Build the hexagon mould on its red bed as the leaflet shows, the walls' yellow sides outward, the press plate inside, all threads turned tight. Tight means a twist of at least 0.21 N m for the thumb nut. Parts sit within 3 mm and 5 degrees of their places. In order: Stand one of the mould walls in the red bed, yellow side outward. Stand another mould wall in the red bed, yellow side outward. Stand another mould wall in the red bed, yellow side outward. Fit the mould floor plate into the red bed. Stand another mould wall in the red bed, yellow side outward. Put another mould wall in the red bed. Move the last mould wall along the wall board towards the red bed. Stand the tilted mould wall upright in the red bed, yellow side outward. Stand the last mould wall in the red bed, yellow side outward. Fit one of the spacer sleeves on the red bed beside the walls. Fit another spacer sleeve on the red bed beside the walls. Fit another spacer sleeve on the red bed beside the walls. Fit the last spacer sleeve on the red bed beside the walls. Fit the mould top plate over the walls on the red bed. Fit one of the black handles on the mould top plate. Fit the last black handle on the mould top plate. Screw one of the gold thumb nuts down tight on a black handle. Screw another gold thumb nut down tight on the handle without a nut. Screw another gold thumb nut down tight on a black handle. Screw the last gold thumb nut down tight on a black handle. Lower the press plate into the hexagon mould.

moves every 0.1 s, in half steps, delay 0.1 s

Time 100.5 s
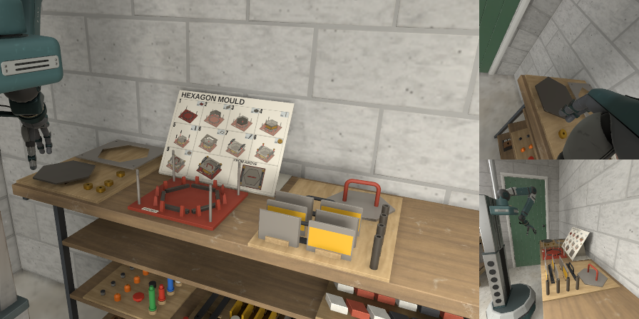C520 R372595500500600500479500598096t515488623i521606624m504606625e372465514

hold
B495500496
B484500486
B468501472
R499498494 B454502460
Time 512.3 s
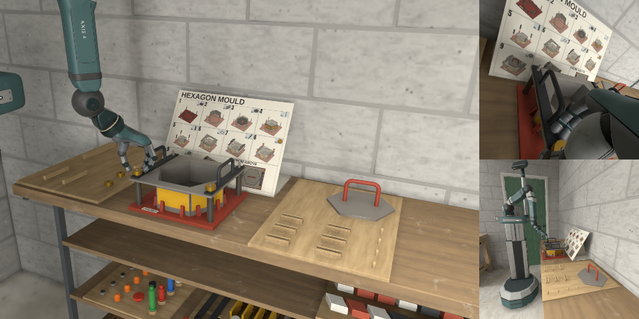C520 R427608519495599511590500544026t521529624i521568626m504572626e398469492

R489502464500506500500m500493498
R506502452499512502500t496497500m500487497
R523502467496506502500t498498500m499483496
R532502487493496500500m499481495
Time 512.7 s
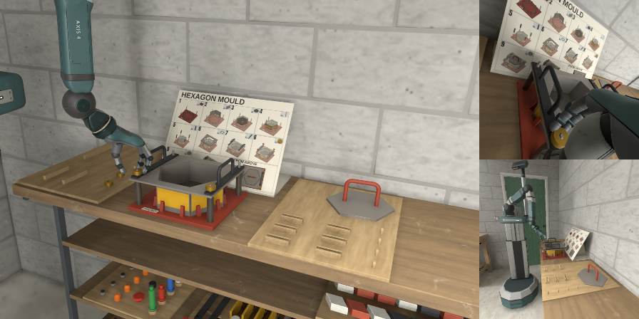C520 R426608516496599512591499541035t516526624i525572626m505580628e399469490

R528502499488486496500i496495499m500482495
R513500510488478493500i497494498m500488496
R501500516486474492500m500501501
R497500510484474491500i499499500m500507503
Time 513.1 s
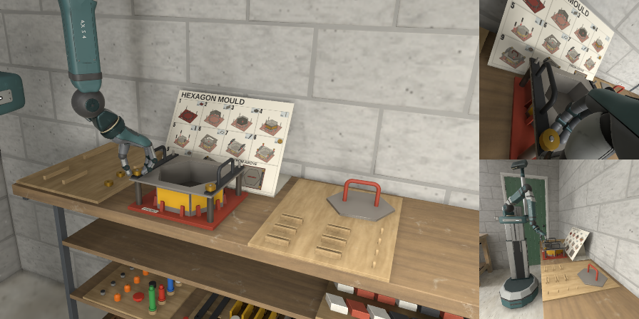C520 R430609516498600503586500552023t515525625i521567625m504560622e399469490

R498500503487474490500i501501501m500508503
R499498502488478489500i501502501m500505501
R499500502492486494500m500502500
R499500502497494498500
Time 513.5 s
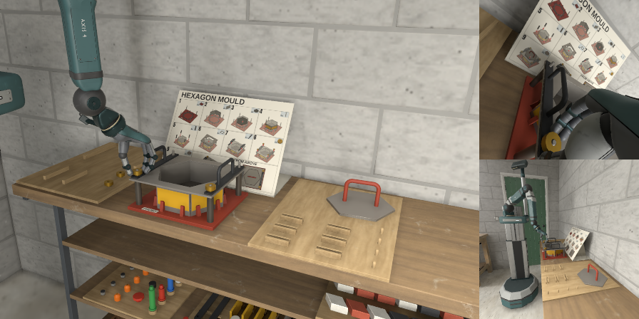C520 R430609517505600495576500565028t515525625i521568626m504569625e399469491

hold
hold
Rt500506500i500494500m500495500
hold
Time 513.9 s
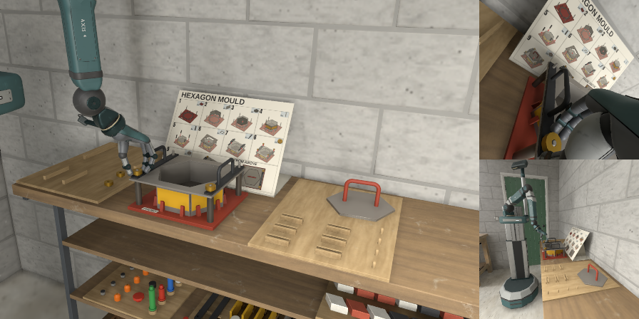C520 R430609517506600494575500566027t515526625i521567626m504568625e398469491

Rt500501500i500494500m500495500
Ri500499500m500495500
R500500500i500499499m500495500
Rm500495500
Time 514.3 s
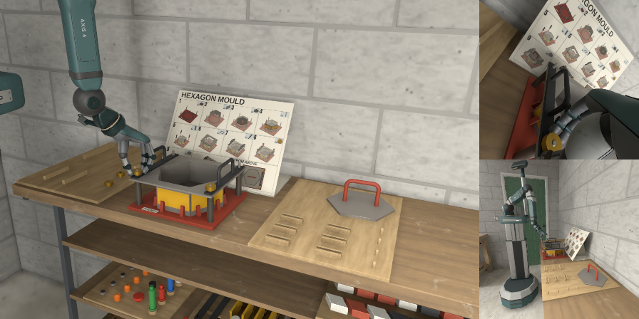C520 R430609517506600494575500566022t515526625i521564626m504561626e398469491

Rt501509498i500493498m500498499
Rt502524492i499484495m501494496
Rt503531489i499480493m501491495
Rt503529489
R500498500502502501500i499480492m500491496
R501498498508514506500t504529489i498480492
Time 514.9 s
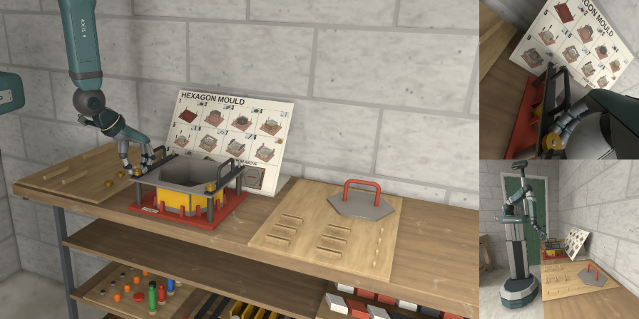C520 R430609517505600494575500566018t515529624i522562625m504560625e398469491

R502498497517528510500t504531487i498478491m500490495
R504498495522536511500t505534486i497477491m501489495
R502500494523538513500t507536485i497476490m501488495
R502500494523538513500t509538482i498475488m501487494
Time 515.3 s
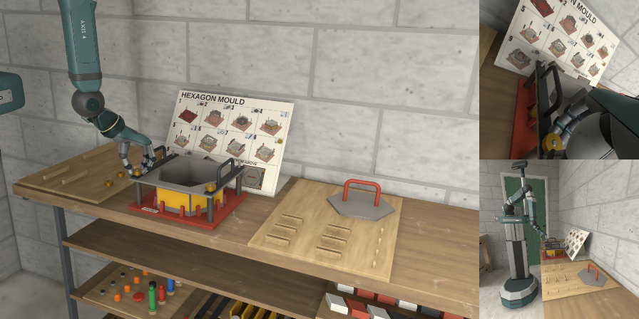C520 R430609517498600507588498548018t510528624i518562625m504560625e400469490

R503500492520536513500t511539482
R502500491513524510500t513539482
hold
hold
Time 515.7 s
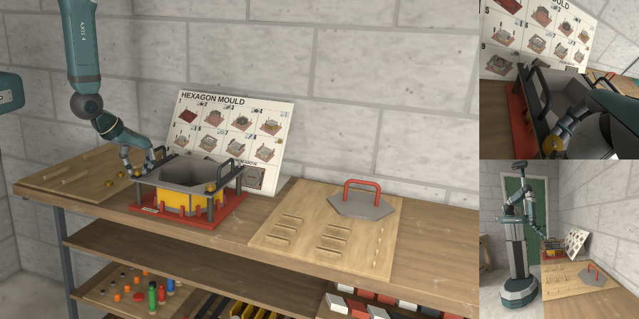C520 R430609517493598518595500532018t508529624i519562625m504561625e400470490

hold
Rt508521494i501487496m500493498
Rt499500500i500499500m500499500
R501500496t500498500i499502500m500502500
Rt500496500i499504500m500504500
Rt502493500i500508500m500508500
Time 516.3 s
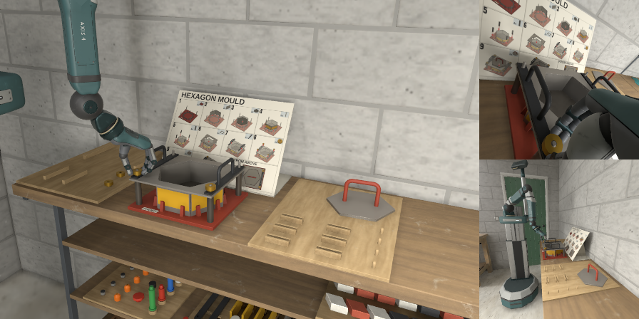C520 R430609517493598518595500532023t508526624i519565626m504563625e400470490

Rt505494500i501508499m500508500
Rt505498500i502505499m500505500
Rt504501500i502500500
R500500500495492496500
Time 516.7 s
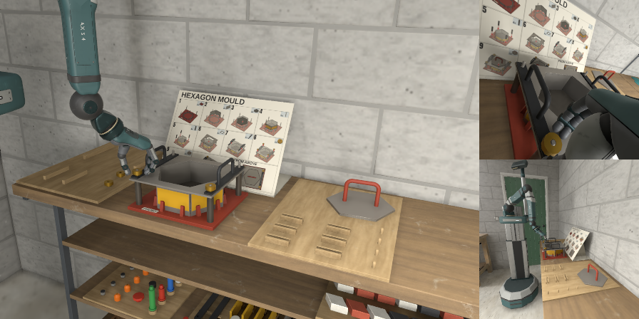C520 R430609516493598518595500532035t513522624i520572625m504571625e401470489

R498500503487478490500t502501500
R498500506481468488500t501501500
R498498506477464487500
R496498505477462487500
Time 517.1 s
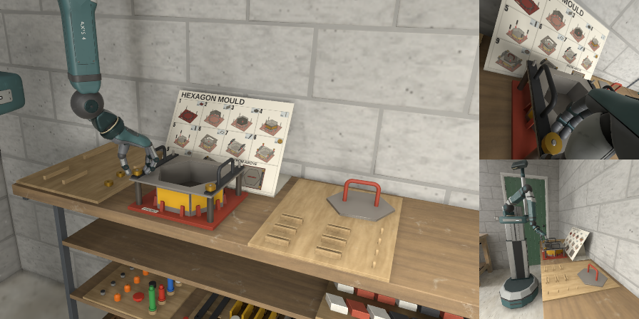C520 R430609517498600505587499550033t515523624i521570625m504571625e400469490

R496500505478462486500
R498500503483470490500
hold
hold
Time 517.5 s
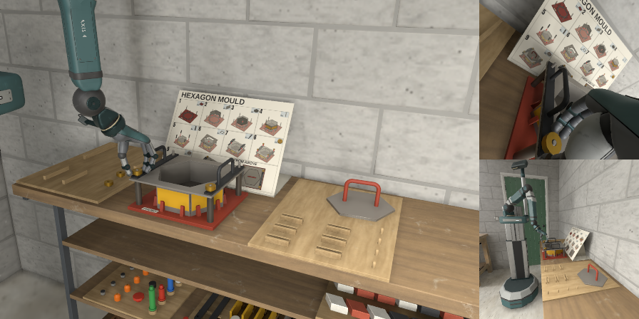C520 R430609517506600494575500566032t515523624i521570625m504571625e398469491

R499500502500500500500
hold
Rt500504500i500495500m500495500
hold
Rt500504500i500495500m500495500
Rt500499500i500495500m500495500
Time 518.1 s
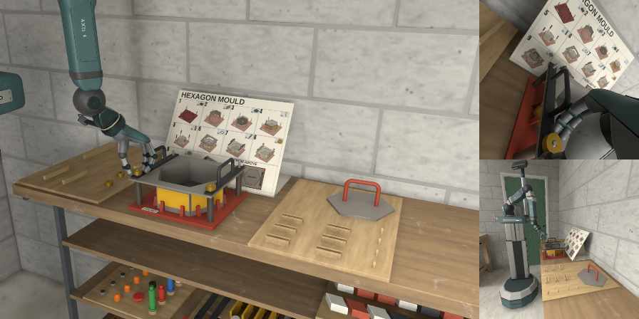C520 R430609517506600494575500566026t515526624i521566625m504566625e398469491

Ri500495500m500495500
Ri500499500m500495500
Rm500495500
Rm500495500
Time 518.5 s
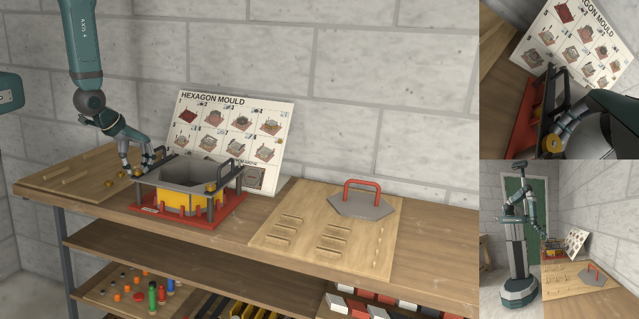C520 R430609517506600494575500566023t515524624i521564626m504561626e398469491

Rt501507499i500493498m500498499
Rt502518496i499486496m501495497
Rt503529491i499480493m501491495
Rt504536485i499475489m501488494
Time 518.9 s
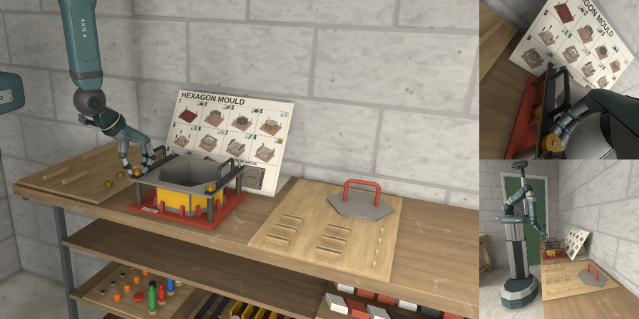C520 R430609517506600494575500566019t515527624i521562625m504560625e398469491

R500500497506510502500t503528489i499479491m501490495
R501498496517528508500t503525491i501481493m500491496
R502498491529542512500t504529489i502478491m500490495
R502500491532546514500t506532487i499477490m500488495
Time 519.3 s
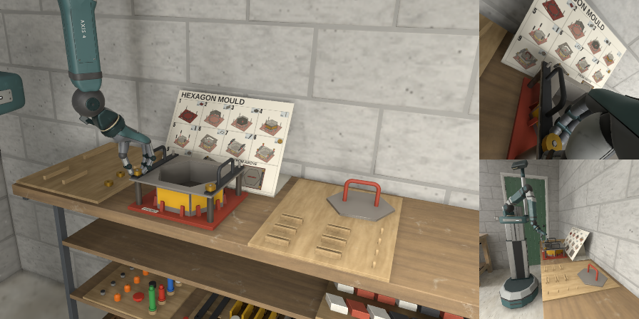C520 R430609517501600504585497553018t512528624i521562625m503560625e399469491

R502500491533546513500t507535484i498475488m501487493
R501500488533546513500t510535484
R501502488535546514500m502487494
R502502491535546514500t512534485i496476489
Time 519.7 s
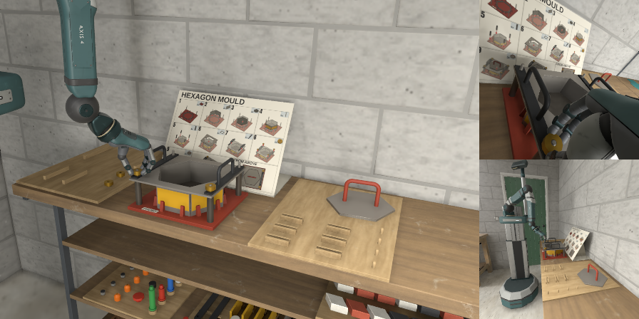C520 R430609516496596528597497523014t509531622i527560625m503559624e402472490

R501500496527536511500
R501500498515518506500t514532486i495475488
Rt516533486i499472487
hold
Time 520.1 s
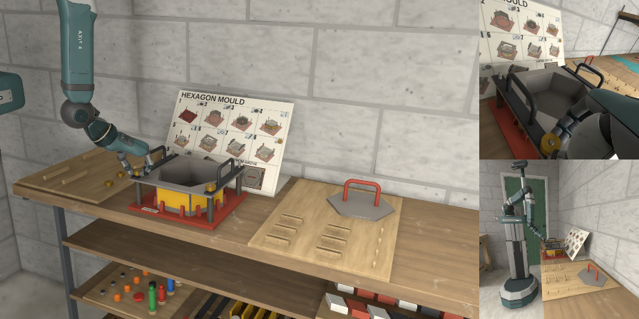C520 R431609515497592540600501507013t508531622i519562625m505557624e403474489

hold
R500500507501500498500t508517495i498485495m500496498
R498498509500496497500t499500500i497499500m500502501
R499498512488482493500t499497500i498502500m500504501
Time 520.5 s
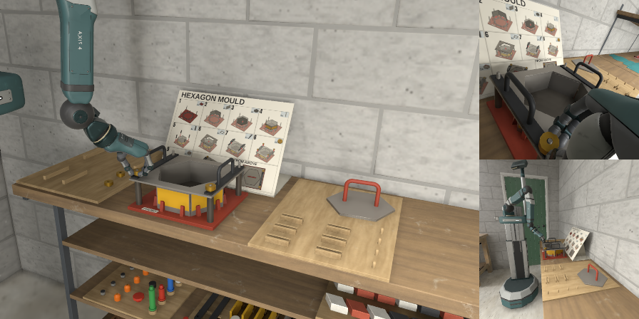C520 R430609515497592540600500507014t508531623i521563626m504557624e403474489

R499498512473466489500t500496500i499504500m500505501
R498498513467456487500t503492500i499507499m500511500
R498498513465454486500t506492501i500507499m500513500
R497498510466454485500t505496501i501504499m500512500
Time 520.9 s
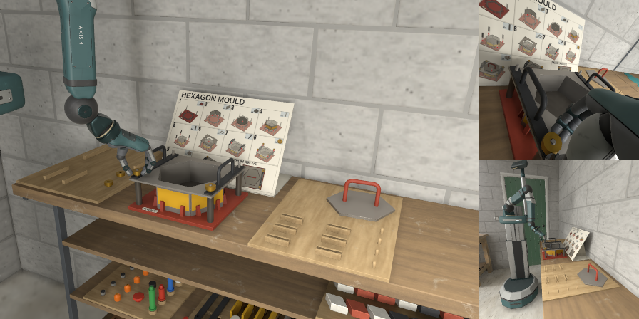C520 R430609516497598519594496534031t511524623i520570625m504568624e401471490

R498498506468454486500t504500501i501500500m500504501
R498500506467454487500t502501501m500499501
R498500506470456487500
R498500506480472493500
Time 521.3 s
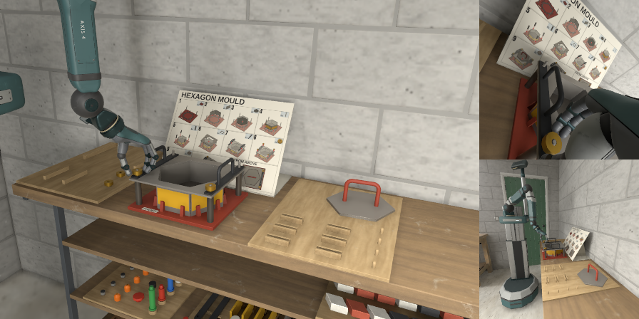C520 R430609517504600497578499563033t514523624i521570625m504571625e399469491

R498500503492488497500
hold
Rt501500500
Rt501505500i501495500m500495500
hold
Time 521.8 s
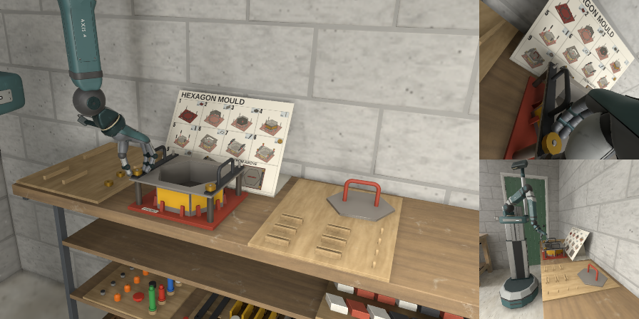C520 R430609517506600494574500567032t515523624i521570625m504570625e398469491

R500500500502504501500i500495500m500495500
R500498497512520507500t500499500i500495500m500495500
R502498494524536511500i500495500m500495500
R503500492530544513500i500499500m500495500
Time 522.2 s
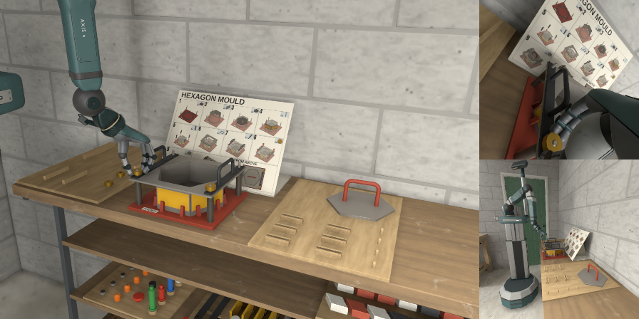C520 R430608517503600499580499560023t515526624i521564626m504564625e399469491

R502502491533546513500t500501500i500498500m500499500
R502502491533546513500t501516497i499490497m500496498
R502502491533546513500t503530490i499480493m500491496
R502500491533544513500t505539483i498474488m500486493
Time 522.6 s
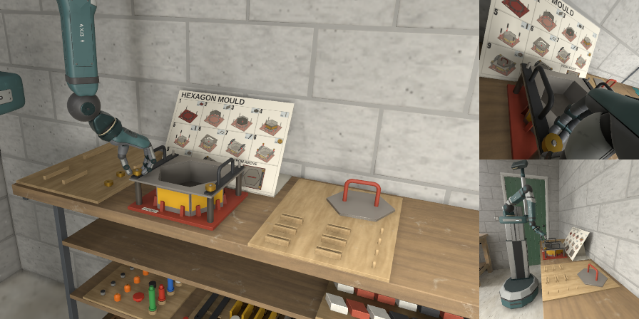C520 R430609517497598522595496530020t514527624i521562626m504562626e402472490

R500500490532542514500
R500500493521528509500t507538483i496475488m501484493
hold
R501498498
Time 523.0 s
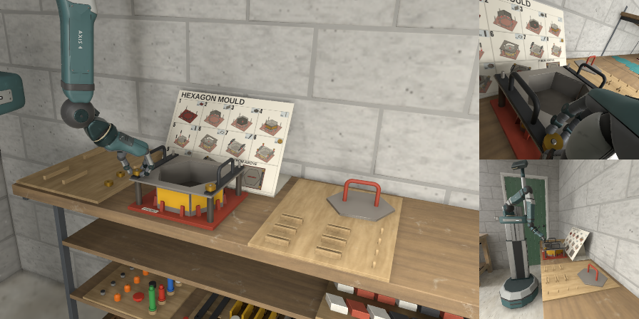C520 R430609516497592540600500507016t512529624i526560625m503561625e403474490

hold
R501498498501500498500
R500498497508508499500t509537483i495474488
R501500496516514499500
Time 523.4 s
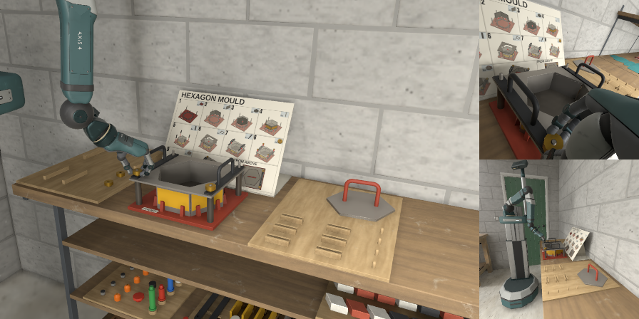C520 R430609516498591542600500505017t512529624i524561626m504561625e403474490

R499500494520518500500
R499500494520518500500
R499500494513512500500t511537482i497473486
hold
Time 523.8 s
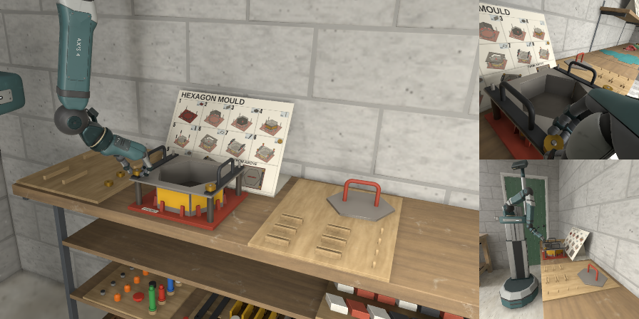C520 R430609516503585552600500494017t511529624i523561626m504562625e405478490

hold
Rt510529489i498479491m501489496
Rt503511498i500492498m500496499
Rt499499500i501500500m500502500
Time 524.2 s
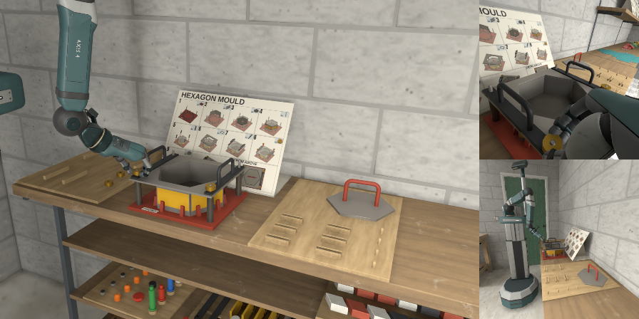C520 R430609516503585553600500494019t513528624i522562626m504560625e405478490

Rt498498500i500502500m500504500
R500500500t499496499i500504499m500506500
Rt502494500i499509499m500510501
Rt503495500i499508499m500506500
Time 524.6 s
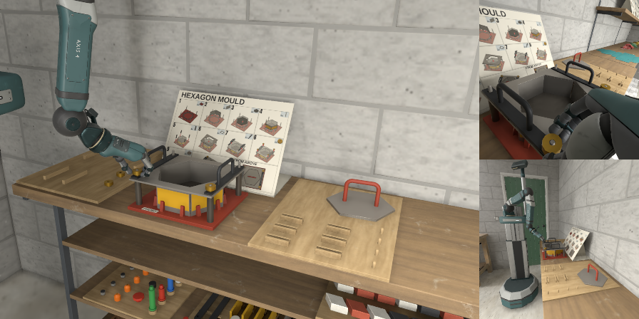C520 R430609516503585553600500494029t511524624i522567626m504567625e405478490

Rt503499501i499504500
R500500500500500500500i499499500
Rt501502500
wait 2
R500482500t501498500i500502500m500502500
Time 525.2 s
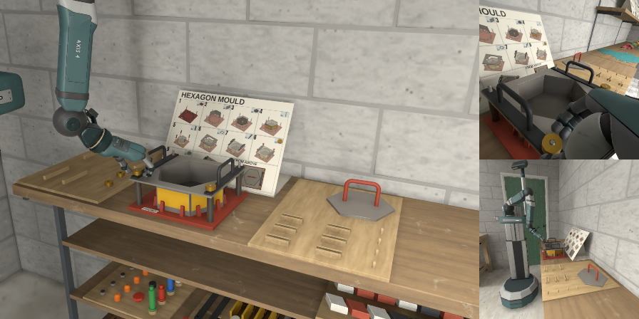C520 R430609516503585553600500494032t514523624i521570626m504570625e405478490

R499464502
R499444502
R498436506498498499500
R498438519496492499500
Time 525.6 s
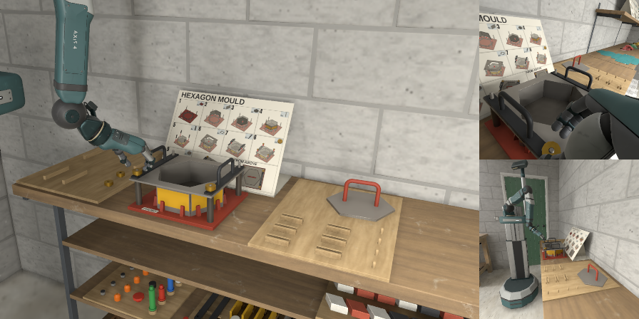C520 R430601516503585553600500494036t515521624i521572626m504572625e400468488

R496450535491484498500
R493468545488480499500
R492484554487476498500
R489494554487474498500
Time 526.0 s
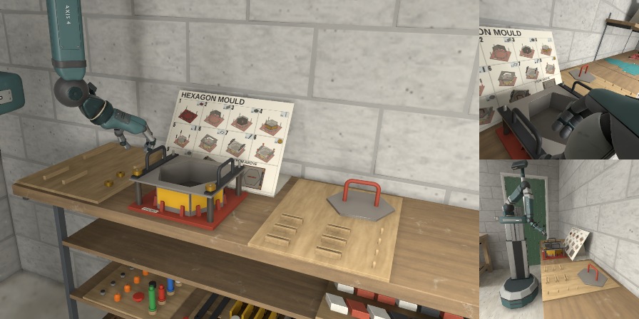C520 R429592523499588548600499505036t515521624i521572626m504572625e393460488

R486498555486474495500
R479498551486474495500
R472498547486472495500
R467498543486472495500
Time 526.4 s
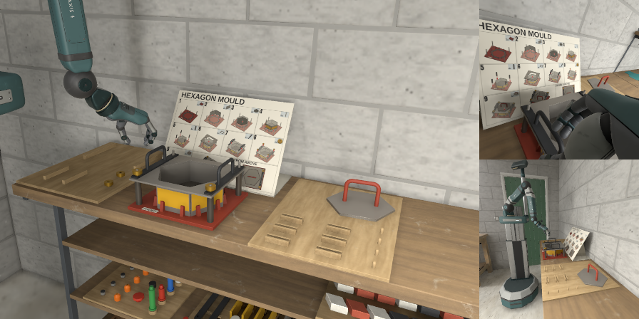C520 R426592533493592538597497524036t515521624i521572626m504572625e389459492

R464500538486472495500
R459498534486474495500
R453498532488472496500
R450498530488472496500
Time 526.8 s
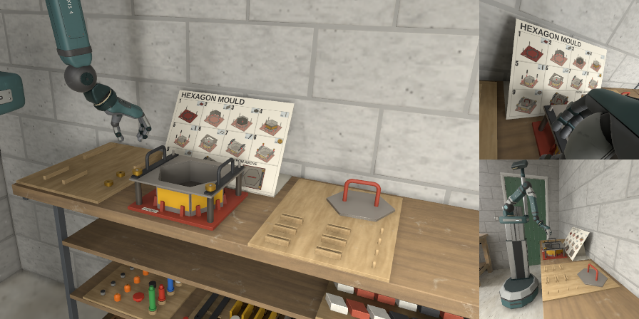C520 R419592540491596527590497543036t515521624i521572626m504572625e384457496

R448500526488472496500
R445500523488472496500
R443502522489472494500
R446512522491474496500
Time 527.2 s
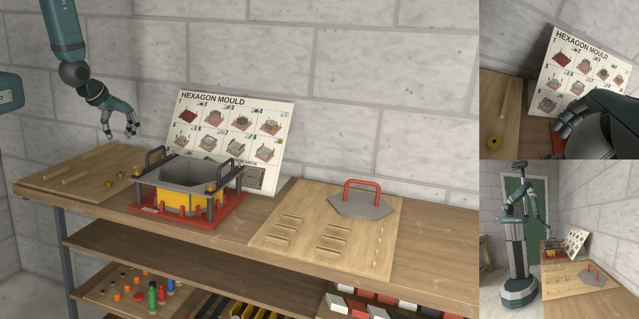C520 R408592544490598516580498560036t515521624i521572626m504572625e378456499

R451524521491476496500
R465538516494482498500
R477550510496490499500
R486556505
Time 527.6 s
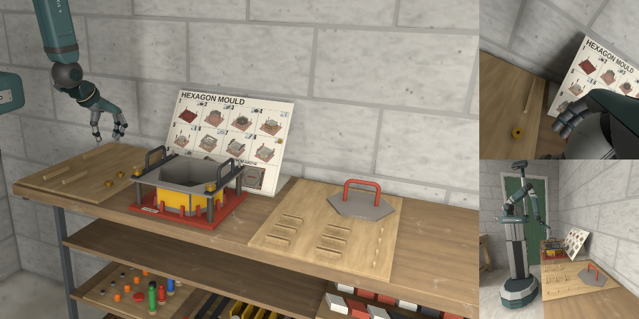C520 R400598547491599509570500571036t515521624i521572626m504572625e377461505

R493556502500498500500
R497556500
R500556500
R500558500
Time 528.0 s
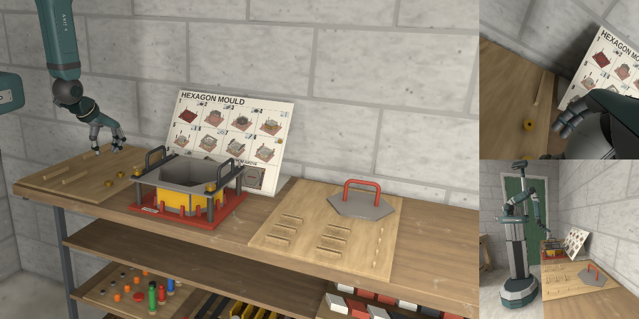C520 R399609548490599508569501572036t515521624i521572626m504572625e381471511

R500556500
R500548500
R500536497
R501520498
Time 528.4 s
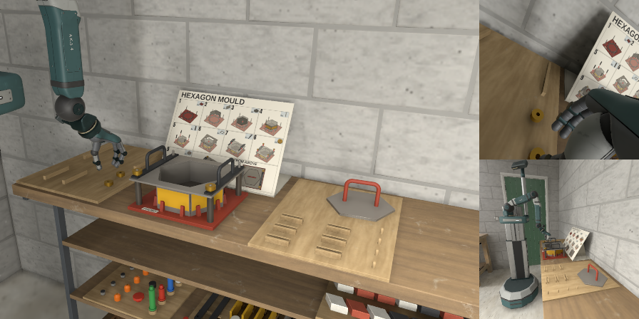C520 R399620548490599509569500572036t515521624i521572626m504572625e383481515

hold
R500500500
hold
R498502499
R500512497
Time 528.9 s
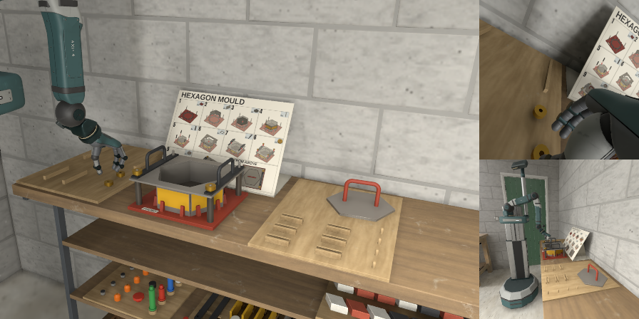C520 R399622548491599509569500572036t515521624i521572626m504572625e383482515

R500522497
R500528497
R500530497
R500528500
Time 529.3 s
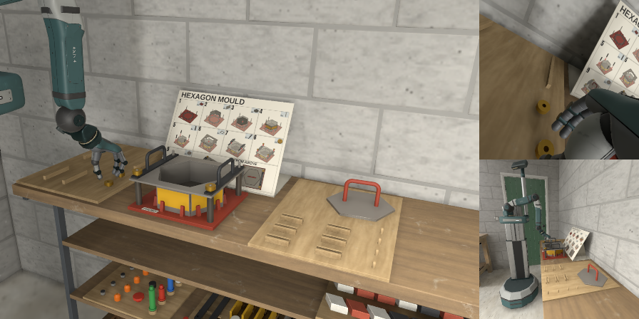C520 R399627548491599509569500572036t515521624i521572626m504572625e384487517

R500524500
R500520500
R500518497
R501512498
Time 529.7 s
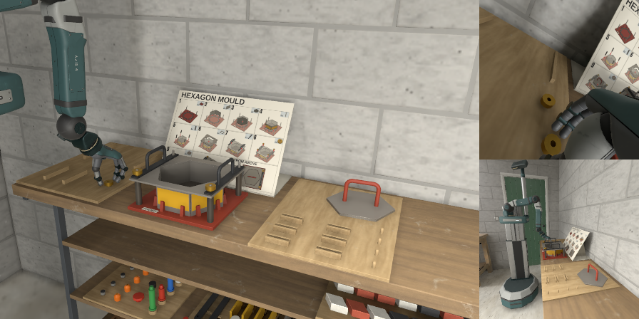C520 R399632548491599509569500572036t515521624i521572626m504572625e385492518

hold
R500500500
hold
Rt500505500i500494500m500496501
hold
Rt500505500i500494500m500496500
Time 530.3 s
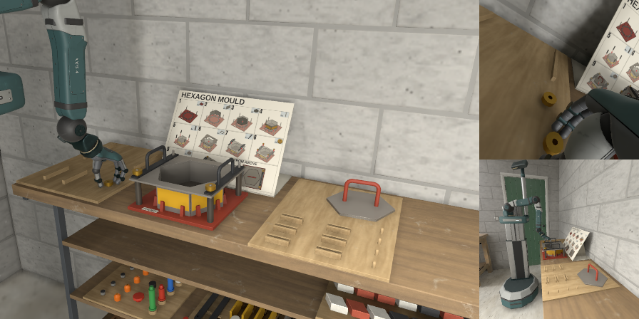C520 R399632548491599509569500572032t515523624i521569626m504571625e385492518

Rt500504500i500494500m500495500
Rt500504500i500494500m500495500
Rt500499500i500499500m500495500
Rm500495500
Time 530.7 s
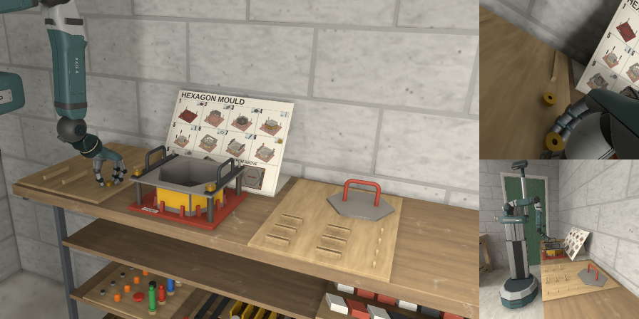C520 R399632548491599509569500572023t515527625i521564626m504565625e385492518

Rm500495500
Rt500502500i500497499m501500500
Rt500507499i500494499m500500499
Rt500511498i500493498m500499499
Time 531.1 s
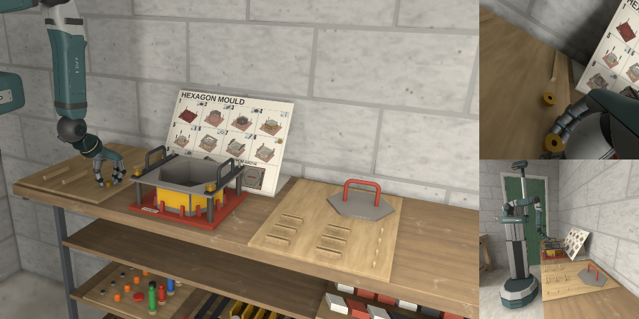C520 R399632548491599509569500572023t515525625i521564626m504562626e385492518

Rt500512497i500492498m500497499
R500498500t501510498i499494498
R500486500t501508498
R500470500
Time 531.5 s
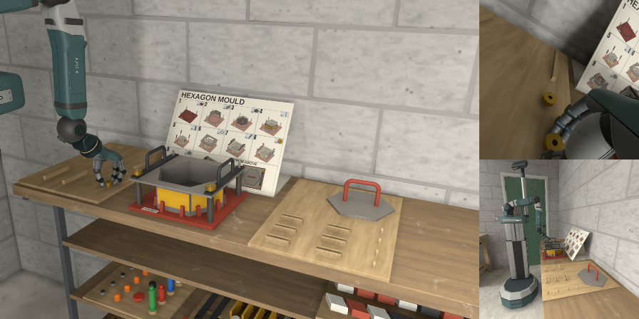C520 R399632548491599509569500572021t515527624i521563625m504562625e385491518

R500452500
R500438500
R500418500
R502402501
